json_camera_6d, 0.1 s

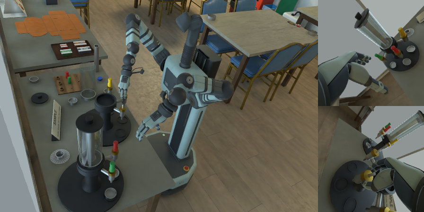R -199 -64 1500, -15 73 67, -17 65 -74, 27, tips 12 20 104, 20 60 105, 5 60 105, -8 34 49. L -45 108 1075, -16 73 67, 84 -26 48, 81, tips 13 10 103, 18 -89 104, 3 -89 105, -11 -90 102. Base. Camera 1939, 16 -73 -66
{"right": {"position": [-0.199, -0.064, 1.500], "rotation": [0.974, 0.225, -0.028, -0.171, 0.645, -0.745], "gripper": 0.027, "thumb": [0.012, 0.020, 0.104], "index": [0.020, 0.060, 0.105], "middle": [0.005, 0.060, 0.105], "ring": [-0.008, 0.034, 0.049]}, "left": {"position": [-0.045, 0.108, 1.075], "rotation": [-0.519, -0.636, 0.571, 0.840, -0.257, 0.477], "gripper": 0.081, "thumb": [0.013, 0.010, 0.103], "index": [0.018, -0.089, 0.104], "middle": [0.003, -0.089, 0.105], "ring": [-0.011, -0.090, 0.102]}, "base": [0.000, 0.000, 0.000]}

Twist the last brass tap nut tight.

{"right": {"position": [-0.197, -0.063, 1.500], "rotation": [0.793, 0.489, -0.363, -0.591, 0.474, -0.652], "gripper": 0.012, "thumb": [0.015, 0.033, 0.101], "index": [0.019, 0.051, 0.103], "middle": [0.005, 0.053, 0.102], "ring": [-0.008, 0.035, 0.048]}, "left": {"position": [-0.045, 0.109, 1.074], "rotation": [-0.519, -0.637, 0.570, 0.840, -0.257, 0.477], "gripper": 0.081, "thumb": [0.013, 0.010, 0.103], "index": [0.018, -0.089, 0.104], "middle": [0.003, -0.089, 0.105], "ring": [-0.011, -0.090, 0.102]}, "base": [0.000, 0.000, 0.000]}
